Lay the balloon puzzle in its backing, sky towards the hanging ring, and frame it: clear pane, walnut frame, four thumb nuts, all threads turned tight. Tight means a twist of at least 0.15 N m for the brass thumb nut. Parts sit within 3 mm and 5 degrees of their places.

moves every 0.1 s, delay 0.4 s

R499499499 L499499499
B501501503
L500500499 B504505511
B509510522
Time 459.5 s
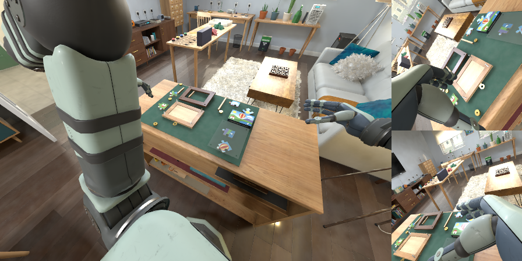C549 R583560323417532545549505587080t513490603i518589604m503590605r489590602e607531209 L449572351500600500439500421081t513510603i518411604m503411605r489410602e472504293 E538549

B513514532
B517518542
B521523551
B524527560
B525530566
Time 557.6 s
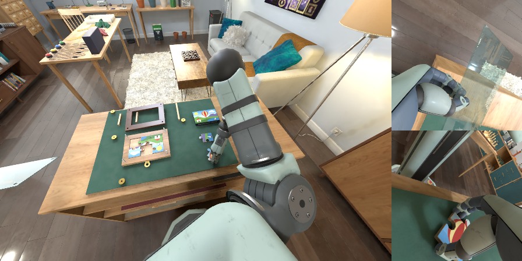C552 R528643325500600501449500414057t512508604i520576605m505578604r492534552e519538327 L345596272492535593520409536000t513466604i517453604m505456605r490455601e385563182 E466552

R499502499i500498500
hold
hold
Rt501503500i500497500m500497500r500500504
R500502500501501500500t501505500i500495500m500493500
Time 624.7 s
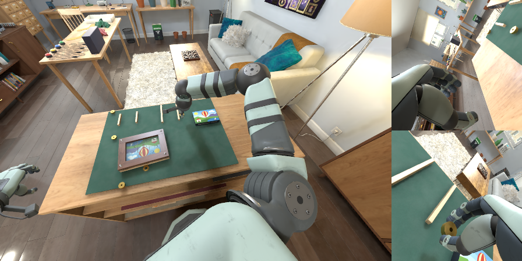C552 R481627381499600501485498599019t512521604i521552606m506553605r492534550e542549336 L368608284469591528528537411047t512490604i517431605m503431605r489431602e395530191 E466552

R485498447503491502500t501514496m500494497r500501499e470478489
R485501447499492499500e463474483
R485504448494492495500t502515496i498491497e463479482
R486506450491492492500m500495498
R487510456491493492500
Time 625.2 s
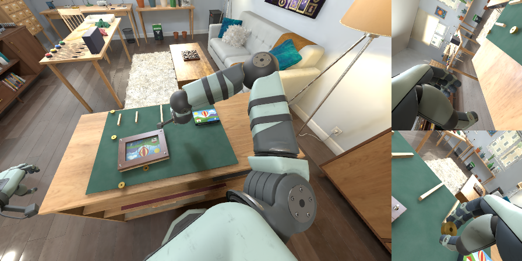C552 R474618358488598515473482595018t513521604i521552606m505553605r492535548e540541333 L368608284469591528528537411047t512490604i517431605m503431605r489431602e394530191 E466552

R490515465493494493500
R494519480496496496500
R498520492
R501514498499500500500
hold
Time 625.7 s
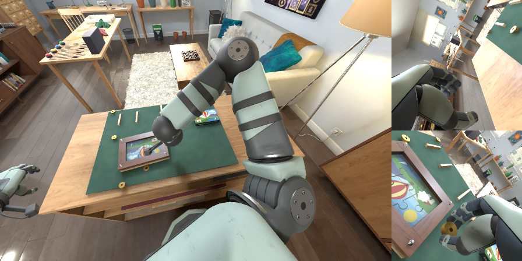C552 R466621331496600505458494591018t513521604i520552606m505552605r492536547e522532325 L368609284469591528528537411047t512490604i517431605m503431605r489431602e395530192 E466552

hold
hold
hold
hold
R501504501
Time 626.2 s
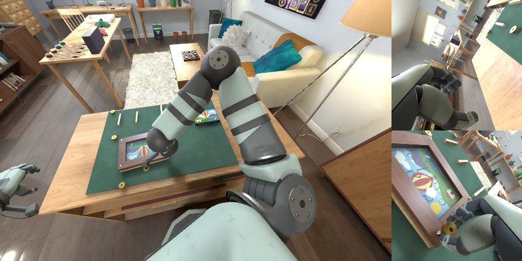C552 R464629325499600500455499589018t513521604i520552606m505552605r492536547e515536324 L368609284469591528528537411047t512490604i517431605m503431605r489431602e395530192 E466552

R501507502
R501507502500504500500
R501506501500509500500
R501506499500515500500e475495483
R501508499500519500500e469491475
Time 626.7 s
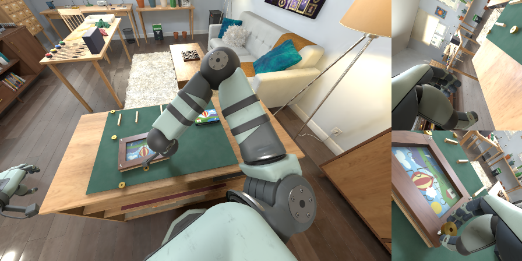C552 R464630325500600500455499589018t513521604i520552606m505552605r492536547e515536325 L368609284469591528528537411047t512490604i517431605m503431605r489431602e395530192 E466552

R501506499500513500500e479495482
R501503500500505500500
Rt500513496m500494498
hold
R502498500
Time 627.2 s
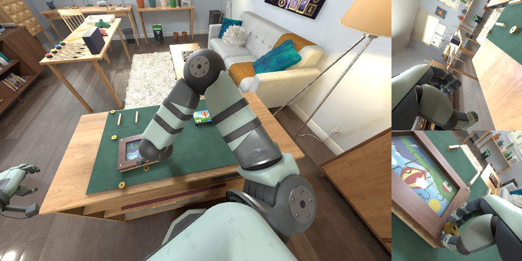C552 R464633326499600500476499597016t513523604i520551605m505553605r492536547e506535319 L368609284469591528528537411047t512490604i517431605m503431605r489431602e394530192 E466552

R502495500
R504491501
R510492504
R517496508
R521499511
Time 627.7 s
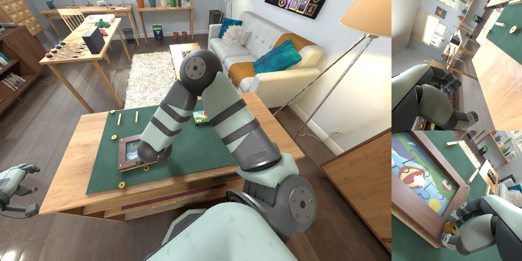C552 R464633326500600500478500598016t513523604i520551605m505552605r492536547e504534317 L368608284469591528528537411047t512490604i517431605m503431605r489431602e395530192 E466552

R522500512
R520504510
R517508508
R511512505
R506514502
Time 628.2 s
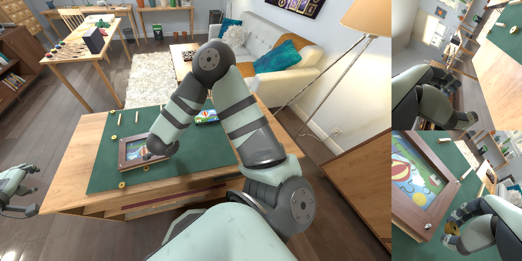C552 R471631330500600500478500598016t512523604i520551605m505552605r492536547e510532319 L368608284469591528528537411047t512490604i517431605m503431605r489431602e395530192 E466552

R502515500
R501515500
R501514500
R501512499e495513505
R501507499
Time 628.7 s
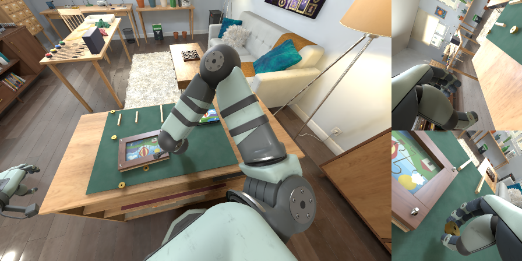C552 R477637333500600500478500597016t512523604i520551605m505552605r492536547e514535324 L368609284469591528528537411047t512490604i517431605m503431605r489431602e394530192 E466552

hold
hold
R502501500
R502502500
hold
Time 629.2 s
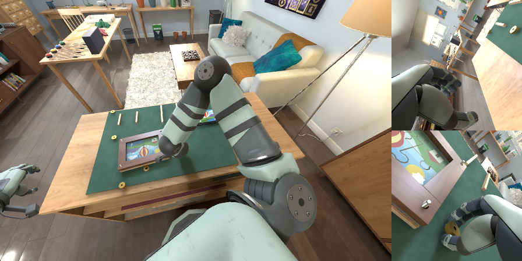C552 R477643333500600500478499597016t512523604i520551605m505552605r492536547e511541325 L368609284469591528528537411047t512490604i517431605m503431605r489431602e394531192 E466552

hold
R502503500
hold
Rt502513497
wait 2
R502502500
R502500499t502510498i499494499m500496499
Rt501503499i500498499m500498499
Rt500499500i500500499m500501500
R501500500i500501500
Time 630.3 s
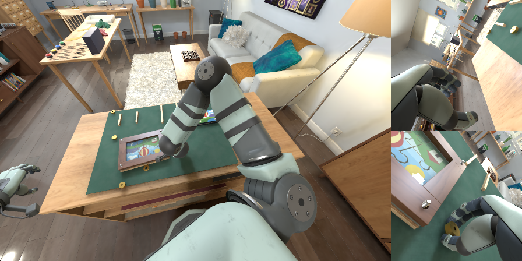C552 R477643333499600501478499597016t512523604i520550605m505552605r492536547e511541326 L368609284469591528528537411047t512490604i517431605m503431605r489431602e394531192 E466552

Rm500501500
Rt500499500i500501500m500501500
Rt500497500i500503500m500503500
Rt500493500i500510500m500508500r500499502
Rt500491500i500514500m500509500r500499504
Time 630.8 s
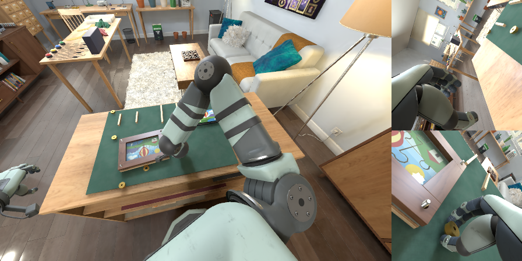C552 R477643333500600500478500597019t512521604i520552605m505554605r492536547e511541325 L368609284469591528528537411047t512490604i517431605m503431605r489431602e394531192 E466552

Rt500491500i499514499r500499504
Rt500495500i499511499r500499505
Rt501500500i499502500r500499505
Rt500503501i500497501
Rt500504500i501495501
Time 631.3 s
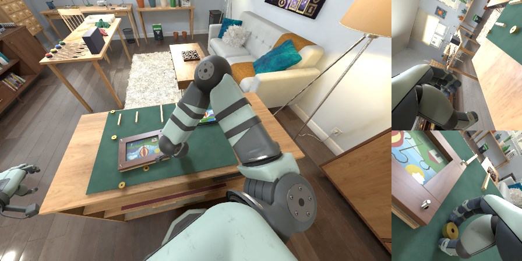C552 R477643333500600500478500597035t512514604i520562605m505561605r492535550e511541325 L368609284469591528528537411047t512490604i517431605m503431605r489431602e394531192 E466552

Rt500503500i501500500
Rt501508499i500498500m500497500r500500499
Rt501513498i499496499m500494499r500500497
Rt501515498i499494500
Rt500509499m500497499
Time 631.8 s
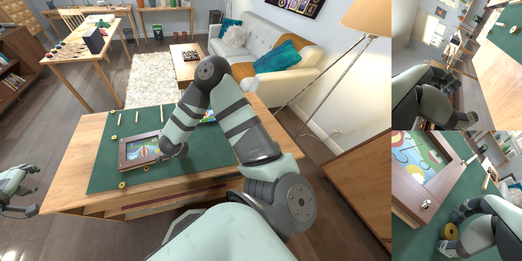C552 R477643333500600500478500597038t512513604i520565605m505563605r492534555e511541325 L368609284469591528528537411047t512490604i517431605m503431605r489431602e394531192 E466552

Rt499491502i501502501m500505501r500500503
Rt499487501m500506501
Rt499488501i501504500
Ri500502500m500502500
Rt500499500
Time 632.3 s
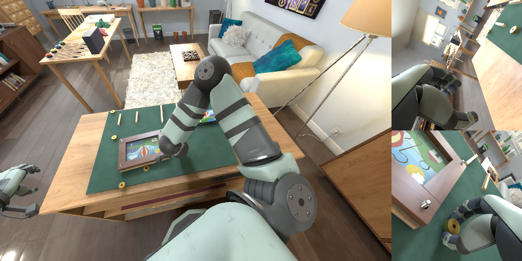C552 R477643333500600500478499598022t513525603i519561605m505559604r492534552e511541325 L368609284469591528528537411047t512490604i517431605m503431605r489431602e394531192 E466552

R501498502
R501497503t500503500i500498500m500499500
R501498503t500506500i500495500m500495500
Ri500495500
Rt500505500i500495500m500495500
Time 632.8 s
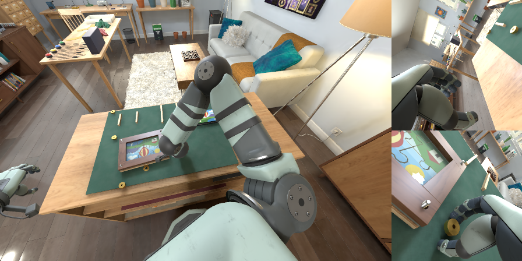C552 R477643333500600500478500597038t512513604i520564605m505564605r492534556e511541325 L368609284469591528528537411047t512490604i517431605m503431605r489431602e394531192 E466552

Rt500504500i500495500m500495500
Rt500504500i500495500m500495500
Rt500504500i500495500m500495500
Rt500502500m500495500
Rt500501500i500498500m501500500
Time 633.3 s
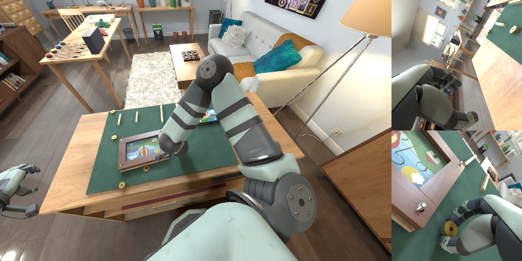C552 R477642334500600500478500598026t512520604i520558605m505559605r492534556e512540326 L368609284469591528528537411047t512490604i517431605m503431605r489431602e394531192 E466552

Rt501507498i499497499m500499499r500500499
Rt501513497i499495498m500497498r500500497
Rt502516495i499493497m500494497
Rt501514496
Ri499491498m500493498r500500498
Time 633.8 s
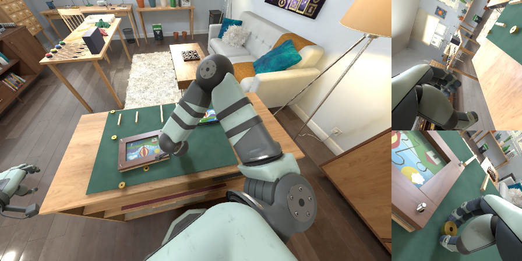C552 R477642334500600500478500597021t512521605i520554606m505555606r492534556e512540326 L368609284469591528528537411047t512490604i517431605m503431605r489431602e394531192 E466552

Rr500500498
Rr500500498
hold
Rt502514496r500500498
hold
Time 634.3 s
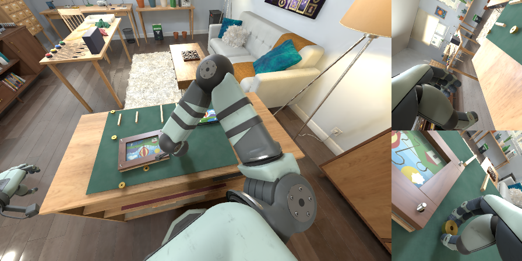C552 R477642334500600500478500598018t512523604i521554605m506554605r492534552e512540326 L368609284469591528528537411047t512490604i517431605m503431605r489431602e394531192 E466552

hold
Rr500501498
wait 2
R502490499
R502481499r499501499
R501478499
R499479498
R495482496
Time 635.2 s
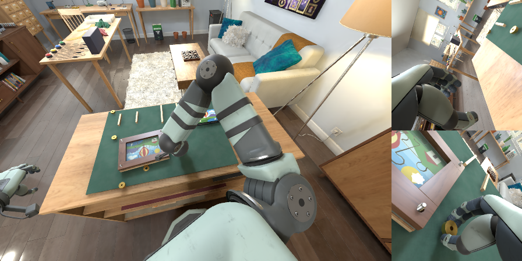C552 R477642334500600500478500597018t513523604i521554606m506554605r492535548e512540326 L368609284469591528528537411047t512490604i517431605m503431605r489431602e394531192 E466552

R490487492
R486492489
R484495487
R484496487
R485497488
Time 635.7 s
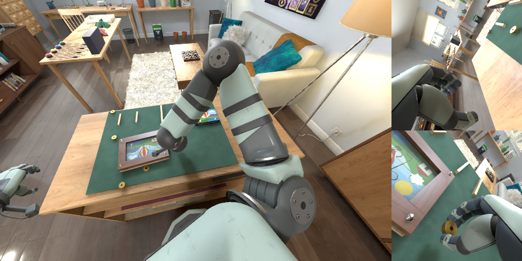C552 R476632333500600500478500597018t513523604i521554606m506554605r491536547e516532323 L368609284469591528528537411047t512490604i517431605m503431605r489431602e394531192 E466552

R488499491
R492502493e491506498
R497502496
hold
hold
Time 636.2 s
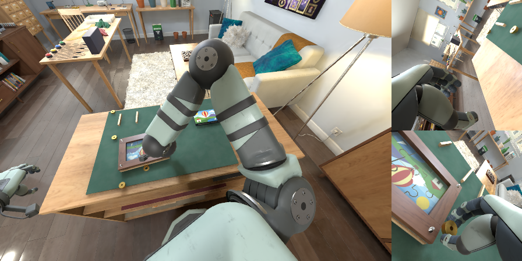C552 R467629327500600500478499598018t513523604i521554606m506554605r491536547e508530317 L368609284469591528528537411047t512490604i517431605m503431605r489431602e395531192 E466552

hold
R501502499
R500504499
hold
hold
hold
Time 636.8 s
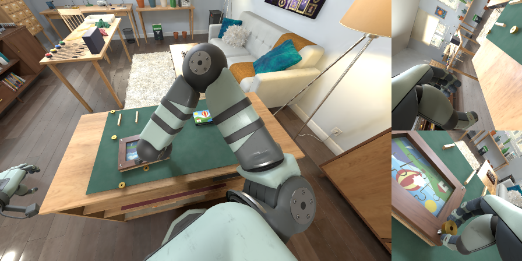C552 R465630325500600500478500597018t513523604i521554606m506554605r491536547e506532316 L368609284469591528528537411047t512490604i517431605m503431605r489431602e395530192 E466552

R502501499
R502503499500502500500
R501504500500509500500
R501504500500514500500e483500485
R501503500500511500500e486497485
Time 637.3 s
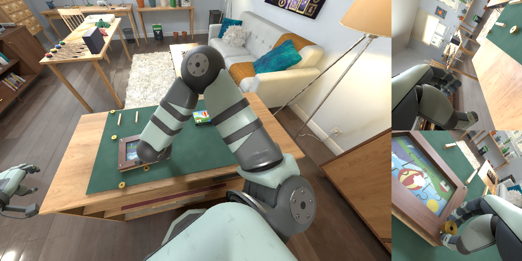C552 R465631325500600500478500597018t513523604i521554606m506554605r491536547e505532316 L368609284469591528528537411047t512490604i517431605m503431605r489431602e395530192 E466552

Rt503514496
hold
hold
R502501500500521500500e485503488
R502501500500542500500e474508479
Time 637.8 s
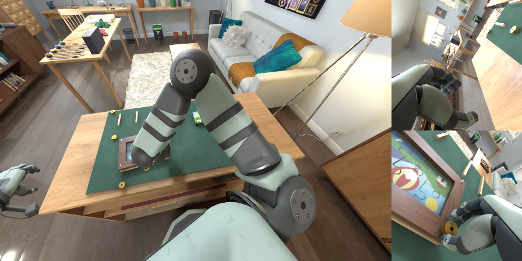C552 R465632325500600501492499600018t512522604i521553606m505553605r491536547e500532312 L368609284469591528528537411047t512490604i517431605m503431605r489431602e395530192 E466552

R501501499500550500500i498494498m499496499e473512478
R501501499500551500500e477515483
R502501500500551500500e479516485
R502501500500551501500e481518488
R501500500500551501500t502514497
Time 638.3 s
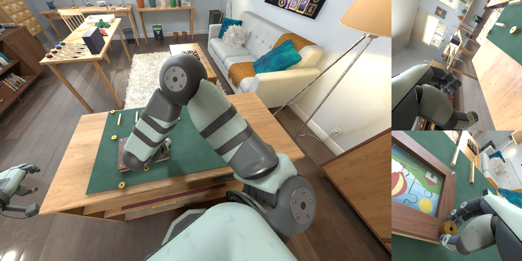C552 R464633325500600500523500597018t514522604i521553605m505552605r491536547e494533307 L368608284469591528528537411047t512490604i517431605m503431605r489431602e394530192 E466552

R501501499500551500500e487526500
R501501499500551500500
R501501499500551501500e493520504
R501501500500551501500e503510510
R501501500499550501500e513504522
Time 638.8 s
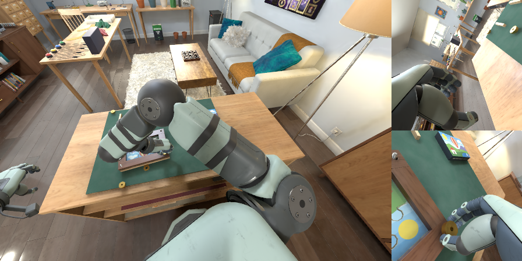C552 R465632325499600501592500538018t513522604i520554605m504553605r491536547e485542301 L368608284469591528528537411047t512490604i517431605m503431605r489431602e395530192 E466552

R501501500499551501500e526503537
R501501500499547501500t501509498i499494498m500496498
R501501500500530500500t500503499i500498499m500499499
R501500500500511500500t500499500i499500500m500501500
R501500499i500501500
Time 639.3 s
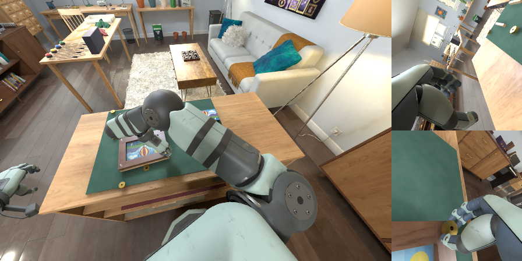C552 R465632325500600501585501447018t513523604i520555606m504554605r491536547e485549306 L368608284469591528528537411047t512490604i517431605m503431605r489431602e395530192 E466552

Rt501499500
Rt500499500i500501500m500501500
Rt500497500i500503500m500503500
Rt500494500i500507500m500508500r500499502
Rt500492500i500509500m500510500r500499504
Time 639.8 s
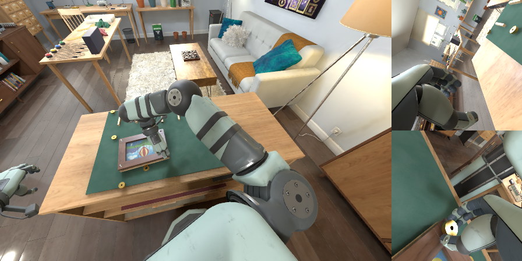C552 R464633324500600501553501415021t513522605i520556606m504555605r491536547e494551318 L368609284469591528528537411047t512490604i517431605m503431605r489431602e395530192 E466552

Rt500494500i500506500m501507500r501499504
Rr501499505
Rr500499505
hold
Rr500500502
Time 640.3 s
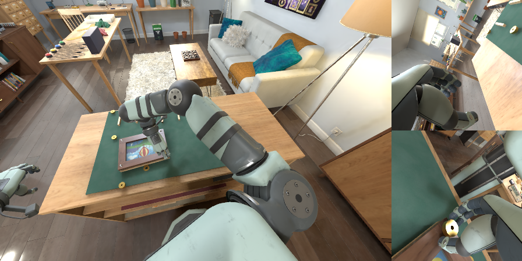C552 R464633324500600501553501415033t513517605i520563606m504562605r491535549e494551318 L368608284469591528528537411047t512490604i517431605m503431605r489431602e395530191 E466552

hold
hold
R502496499500478500500
R502492499500456500500
R501489498500450500500
R501492498500467500500
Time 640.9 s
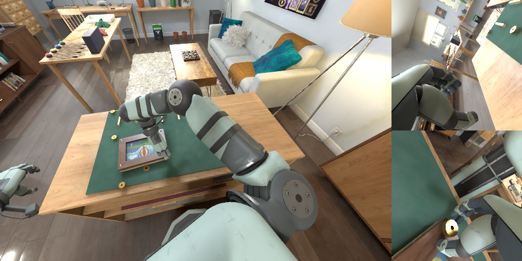C552 R464633324500600501553501415039t513513605i520565606m505565605r492534555e494551318 L368608284469591528528537411047t512490604i517431605m503431605r489431602e395530191 E466552

hold
R503500502500498500500
hold
R501500499
hold
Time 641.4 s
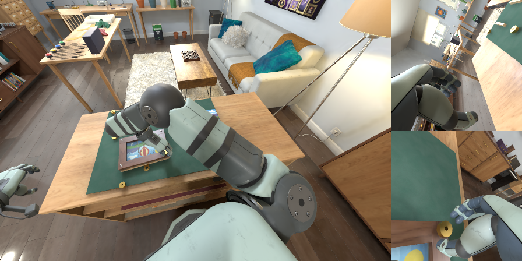C552 R465629324500600500592501460039t513513605i520565606m505565605r492534555e485544302 L368609284469591528528537411047t512490604i517431605m503431605r489431602e395530192 E466552

hold
hold
R502500499
hold
hold
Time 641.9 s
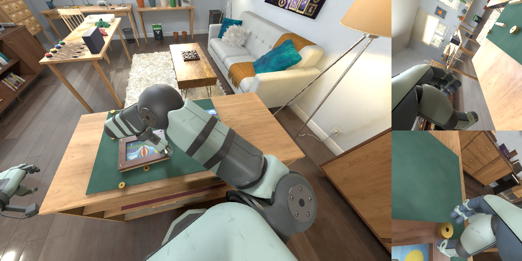C552 R464629324500600500593500462039t513513605i520565606m505565605r492534555e484544301 L368609284469591528528537411047t512490604i517431605m503431605r489431602e395530192 E466552

hold
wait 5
R502505500t500503500i500496500m500497500
R502510501t500505500i500494500m500495500
R502508501t500505500m500495500
Rt500505500i500494500m500495500
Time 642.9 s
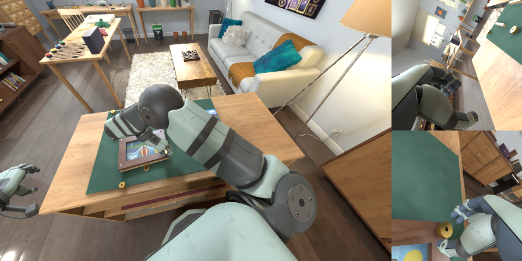C552 R464630324500600500592500462039t513513605i520565606m505565605r492534555e484543301 L368608284469591528528537411047t512490604i517431605m503431605r489431602e395530192 E466552

Rt500504500i500494500m500495500
Rt500504500i500494500m500495500
Rt500504500i500493500m500495500
Rt500505500i500498500m500495500
Rt499502500m500500499
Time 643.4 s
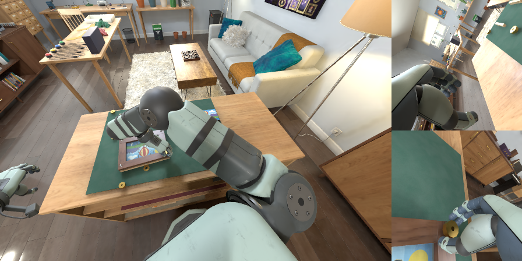C552 R465633325500600500592500462027t513519605i520558606m505559605r492534555e484546302 L368609284469591528528537411047t512490604i517431605m503431605r489431602e395530192 E466552

Rt500505499i499495499m500497499
Rt500509498i499492498m500495498r500500498
R501500499t501513496i499490497m500492497
Rr500500497
R500500500
Rr500500498
Rt501511497r500500498
Rr500500498
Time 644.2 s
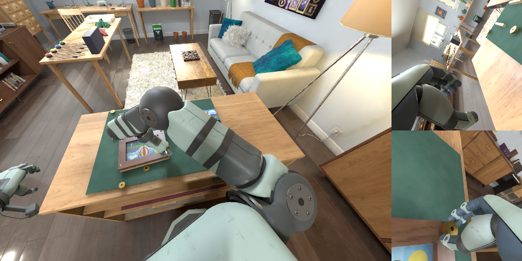C552 R465632325500600500592500462019t513523605i521554606m505555605r492534554e484546302 L368608284469591528528537411047t512490604i517431605m503431605r489431602e395530192 E466552

hold
R501499500500510500500r500500498
R500499500500526501500
R500500500500537501500
R501500500500542500500r500501498e525511536
R502499500500533500500t501506499i499496499m500497499r500500499
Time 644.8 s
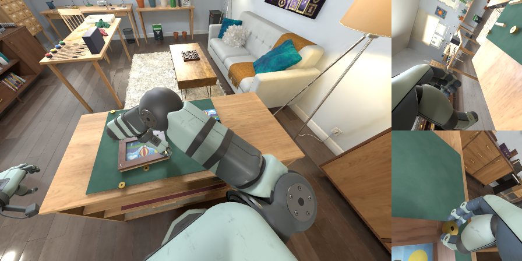C552 R464633325500600500592500462018t513523604i521554606m505555605r492534550e483546302 L368608284469591528528537411047t512490604i517431605m503431605r489431602e395530192 E466552

R502499500500516500500t501500500i500501500m500500501r500500501
R502499500500505500500t501500500m500501500
Rt501499500i500501500r500500501
Ri500501500m500500499
Rt501499500i500501500m500501500
